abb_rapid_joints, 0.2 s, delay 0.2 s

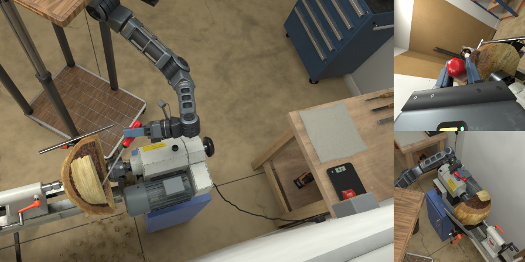R joints 2 70 53 74 45 92 120, 700 -433 1350, -82 -54 -19, -17 55 -82, 32. Torso joints 493. Camera 977 -787 2394, -6 42 -91, 88 45 15
MoveAbsJ [1.6,69.7,53.0,73.7,44.9,91.7,120.2], vmax, fine, tool0;
g_MoveTo 31.8;
Set_torso [493.3];

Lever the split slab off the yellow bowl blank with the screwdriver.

MoveAbsJ [6.8,78.0,54.2,64.4,43.2,95.9,113.6], vmax, fine, tool0;
g_MoveTo 0.0;
